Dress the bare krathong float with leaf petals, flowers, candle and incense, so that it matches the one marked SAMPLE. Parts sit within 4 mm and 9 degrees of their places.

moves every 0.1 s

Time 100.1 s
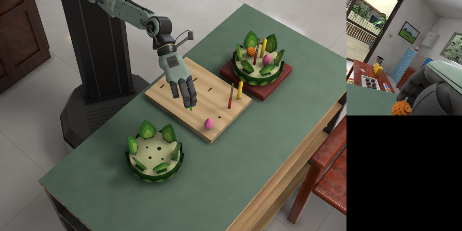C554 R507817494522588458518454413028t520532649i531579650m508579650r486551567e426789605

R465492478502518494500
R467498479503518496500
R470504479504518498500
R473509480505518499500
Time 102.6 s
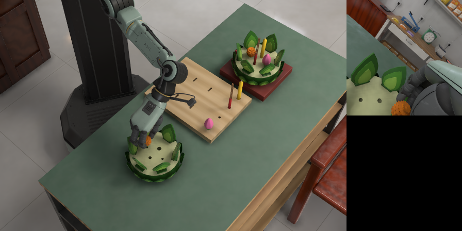C554 R473844472486599494435487425028t520532649i531578650m508579649r486551567e449778571

R500504500
R500504500
R500503500
R500502500
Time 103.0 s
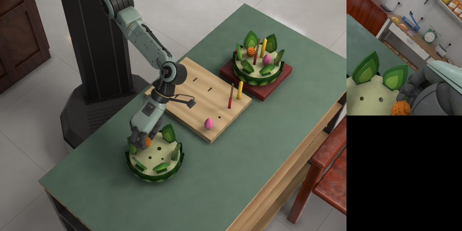C554 R473846472487599494435487425028t520532649i531578650m508579649r486551567e449778571

hold
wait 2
R500503500
R500507500
R500508500
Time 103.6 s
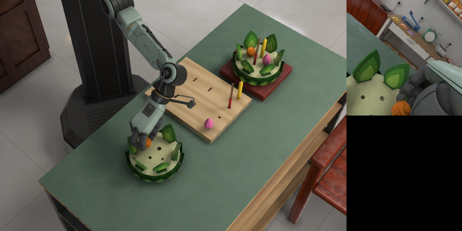C554 R473847472487599494435487426028t520532649i531578650m508579649r486551567e449778571

R500507500
R500505500
Rt501516496i498492498m500495498
hold
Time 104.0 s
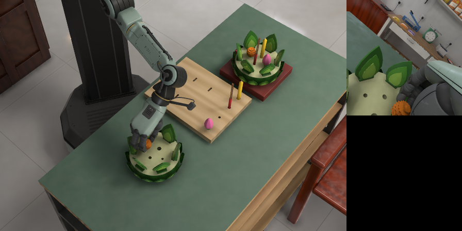C554 R473849472487599494435487425028t520532649i531578650m508579649r486551567e450777570

hold
hold
Rt501512497i499494498m500496499
Rt500504499i500498499m500499499
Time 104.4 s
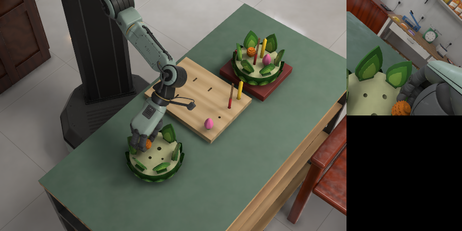C554 R473849472487599494435487425028t520532649i531579650m508579649r486551567e450777570

R500500500t500499500i500501500m500501500
hold
Rt500499500i500501500m500501500
Ri500501500m500501500
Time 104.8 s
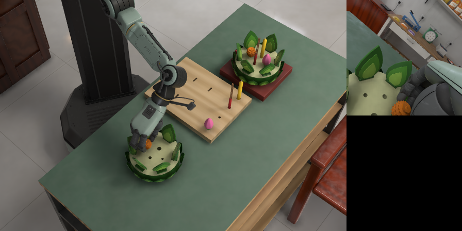C554 R473849472487599494435487425031t520530649i531580650m508580649r486551567e450777570

Rt500497500i500503500m500503500
Rt500493500i500507500m500507500r500499503
Rt500491500i500509500m500510500r500497507
Rt500491500i500511500m500511501r500497508
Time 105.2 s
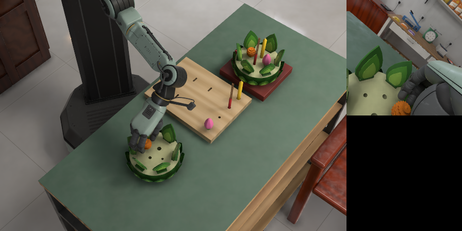C554 R473849472487599494435487425047t520523649i531588650m508589649r486549572e450777570

Rr500498507
Rr500500505
Rm500501500r500500504
hold
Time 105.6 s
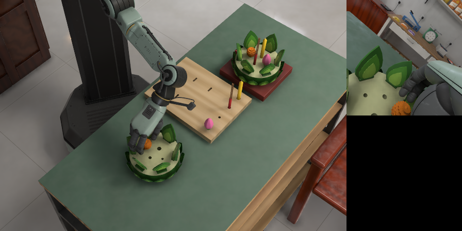C554 R473849472487599494435487425057t520518649i531594650m508594650r486548579e450777570

hold
hold
R500499500
R501495501
R502490501
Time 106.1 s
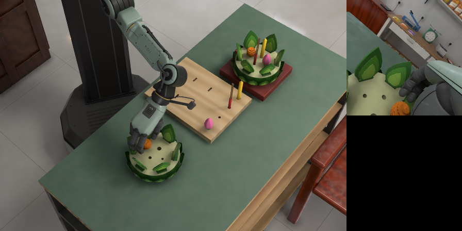C554 R474848473487599494435487425057t520518649i531594650m508594650r486548580e449777571

R504483502500499500500
R505477503500497501500
R506476504498495503500
R506479505497492505500
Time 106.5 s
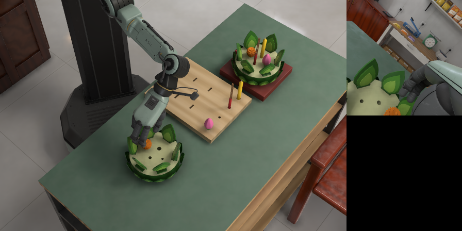C554 R476838474485598491440484422057t520518649i531594650m508594650r486548580e449779573

R506484506497488507500
R507487506496486508500
R506490507495485509500
R506490507495484508500
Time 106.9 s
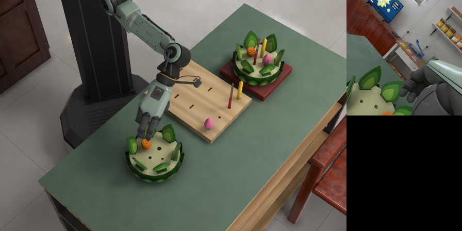C554 R478832476475595481461472412057t520518649i531594650m508594650r486548580e446782581

R506491507495484508500
R507492507495484509500
R508493507495485509500
R509494507496485509500
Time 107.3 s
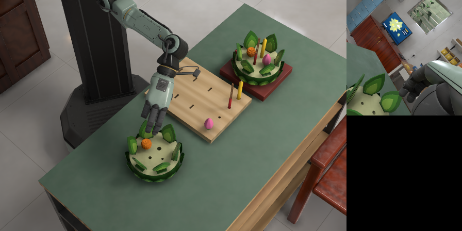C554 R482828479469589468487462408057t520518649i531594650m508594650r486548580e441785589

R511495507496484509500
R511495507496484509500
R511495508496484509500
R512496508496484508500
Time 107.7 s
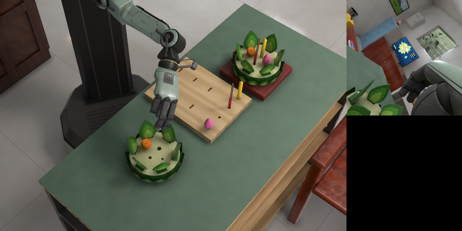C554 R486825481466582455515457411057t520518649i531594650m508594650r486548580e437787595

R513497508497484508500
R514496507497484509500
R514497508498484508500
R514497509499484508500
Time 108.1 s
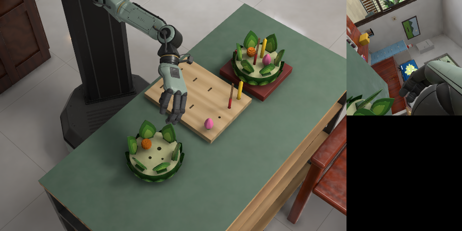C554 R493824485468576444542458419057t520518649i531594650m508594650r486548580e433788599

R514498509499484508500
R515498509499483508500
R516499510499483508500
R517500510500484507500
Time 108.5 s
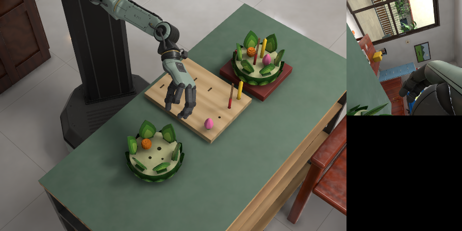C554 R500823489474571435566464434057t520518649i531594650m508594650r486548580e430789603

R517500510500484507500
R518500510500483508500
R518501510501483508500
R518502511501483508500
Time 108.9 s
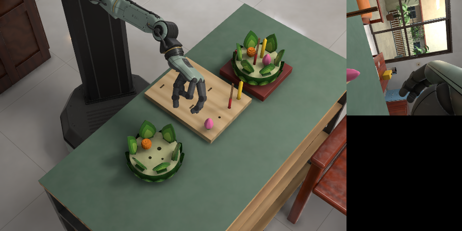C554 R508823493482569430584474453057t520518649i531594650m508594650r486548580e428789604

R518502512501483508500
R519502512501483507500
R519502511501484507500
R518503511502484508500
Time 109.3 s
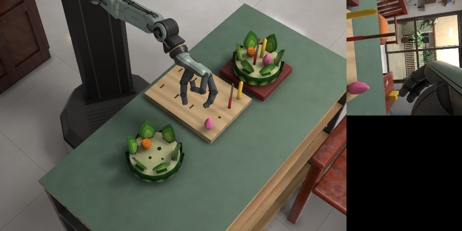C554 R517824498492568427596485475057t520518649i531594650m508594650r486548580e429789603

R518504511502483508500
R518503510502483507500
R516503510502484506500
R514503509502486506500
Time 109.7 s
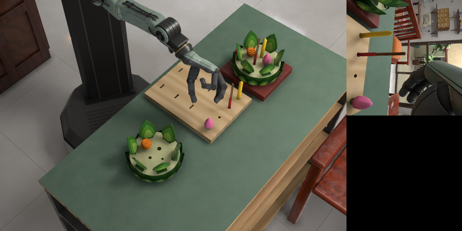C554 R525825503502568427600496499057t520518649i531594650m508594650r486548580e431789601

R511502506501490505500
R508501504501493502500
R503501502501496501500
hold
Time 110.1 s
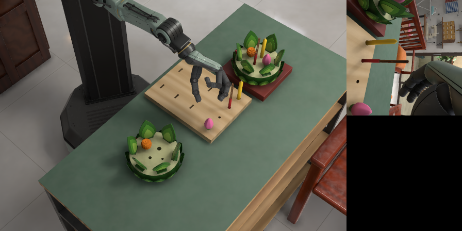C554 R528825504506569428600500508057t520518649i531594650m508594650r486548580e433788599

hold
hold
hold
R500505500e500504500
R500513500e500512500
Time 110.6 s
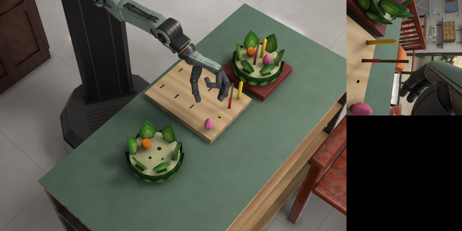C554 R528826504506569428600500508057t520518649i531594650m508594650r486548580e433789599

R500520500e500519500
R500525500e500521500
R500525500e500521500
R500521500e500521500
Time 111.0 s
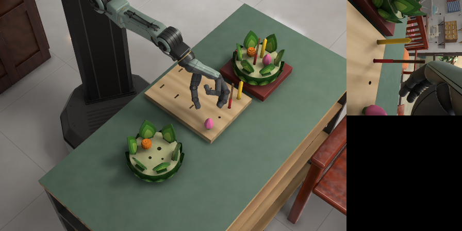C554 R528837504506569428600500508057t520518649i531594650m508594650r486548580e433798599

R500520500e500521500
R500520500e500521500
R500516500e500521500
R500507500e500514500
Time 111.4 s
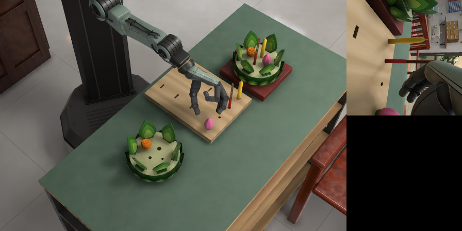C554 R528845504506569428600500508057t520518649i531594650m508594650r486548580e433807599

hold
hold
hold
hold
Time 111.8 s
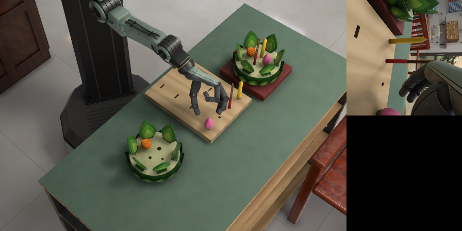C554 R528845504506569428600500508057t520518649i531594650m508594650r486548580e433808599

R501506496501500500500t500502500i500499500m500498500
R501511492t500505500i500495500m500495500
R501513488t500506500m500494500
R501514487i500495500m500494500
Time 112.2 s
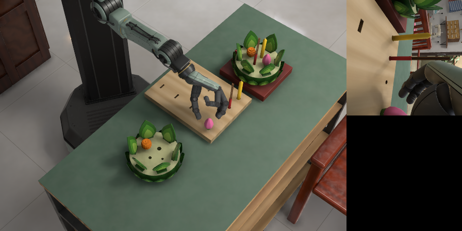C554 R528849501506570429600500508049t520522649i531590650m508590650r486548580e435808597

R501513489t500505500i500495500m500494500
R501510492t500505500i500495500m500494500
R500505496i500495500m500494500
Rt500505500i500495500m500494500
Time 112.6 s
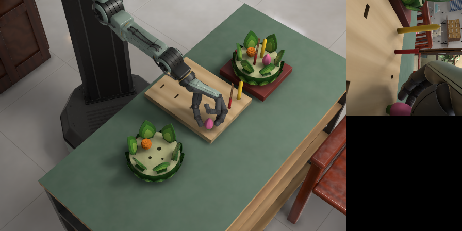C554 R529853497506570428600500508037t520528649i531585650m508583650r486548580e436807594

Rt500505500i500495500m500494500
R500500500t500505500i500495500m500494500
Rt500506500i500495500m500494500
Rt500501500i500495500m500499500
